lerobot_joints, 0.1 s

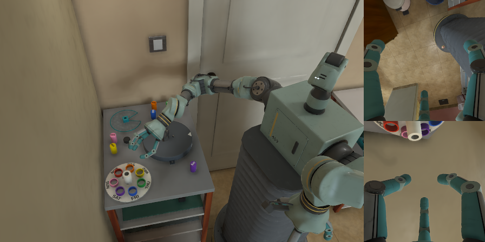R joints 33 61 -33 121 53 -58 -1, 584 -292 1007, 85 27 -44, 2 83 56, 54, tips 0 -36 146, 30 18 147, -30 18 147. L joints -14 130 41 115 -82 110 -80, 337 301 1220, 0 0 -100, 0 -100 0, 142, tips 0 82 147, 71 -41 147, -71 -41 147. Torso joints 373. Base. Camera 725 472 1930, -29 -64 -71, -91 41 0
{"right_j1.pos": 33.4, "right_j2.pos": 60.6, "right_j3.pos": -33.2, "right_j4.pos": 121.2, "right_j5.pos": 53.3, "right_j6.pos": -57.6, "right_j7.pos": -0.7, "right_grip.pos": 38, "right_thumb_x.pos": 0.0, "right_thumb_y.pos": -35.5, "right_thumb_z.pos": 146.3, "right_index_x.pos": 30.4, "right_index_y.pos": 17.5, "right_index_z.pos": 146.8, "right_middle_x.pos": -30.4, "right_middle_y.pos": 17.6, "right_middle_z.pos": 146.8, "left_j1.pos": -14.2, "left_j2.pos": 129.9, "left_j3.pos": 41.4, "left_j4.pos": 115.4, "left_j5.pos": -81.8, "left_j6.pos": 110.3, "left_j7.pos": -80.2, "left_grip.pos": 100, "left_thumb_x.pos": 0.0, "left_thumb_y.pos": 82.0, "left_thumb_z.pos": 146.6, "left_index_x.pos": 71.1, "left_index_y.pos": -41.1, "left_index_z.pos": 146.5, "left_middle_x.pos": -71.1, "left_middle_y.pos": -41.0, "left_middle_z.pos": 146.5, "t1.pos": 373.0, "forward.pos": 0.0, "left.pos": 0.0, "turn_left.pos": 0.0}

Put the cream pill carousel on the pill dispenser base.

{"right_j1.pos": 44.6, "right_j2.pos": 57.2, "right_j3.pos": -40.7, "right_j4.pos": 110.5, "right_j5.pos": 73.4, "right_j6.pos": -65.7, "right_j7.pos": -8.7, "right_grip.pos": 39, "right_thumb_x.pos": 0.0, "right_thumb_y.pos": -35.3, "right_thumb_z.pos": 145.8, "right_index_x.pos": 30.4, "right_index_y.pos": 18.2, "right_index_z.pos": 146.9, "right_middle_x.pos": -30.4, "right_middle_y.pos": 18.2, "right_middle_z.pos": 147.0, "left_j1.pos": -14.2, "left_j2.pos": 129.9, "left_j3.pos": 41.4, "left_j4.pos": 115.4, "left_j5.pos": -81.8, "left_j6.pos": 110.3, "left_j7.pos": -80.2, "left_grip.pos": 100, "left_thumb_x.pos": 0.0, "left_thumb_y.pos": 82.0, "left_thumb_z.pos": 146.6, "left_index_x.pos": 71.1, "left_index_y.pos": -41.1, "left_index_z.pos": 146.5, "left_middle_x.pos": -71.1, "left_middle_y.pos": -41.0, "left_middle_z.pos": 146.5, "t1.pos": 372.8, "forward.pos": 0.0, "left.pos": 0.1, "turn_left.pos": 0.0}
